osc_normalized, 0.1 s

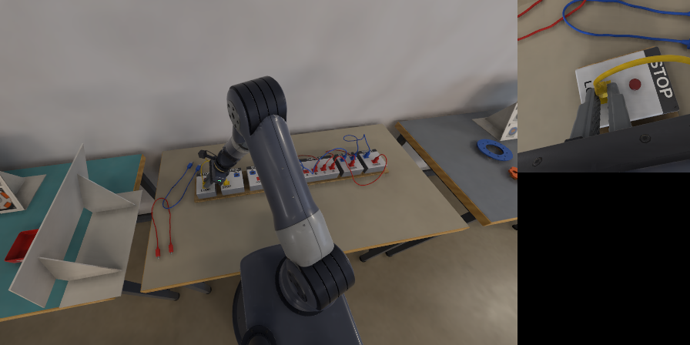R 489 282 79, -1 61 -79, 100 1 0, 12. Base. Head -10 54. Camera 13 141 770, 58 -10 -81, -18 -98 0

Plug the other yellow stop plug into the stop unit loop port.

[0.000, 0.000, 0.000, 0.000, 0.000, 0.000, 0.58, 0.000, 0.000, 0.000, 0.000, 0.000]
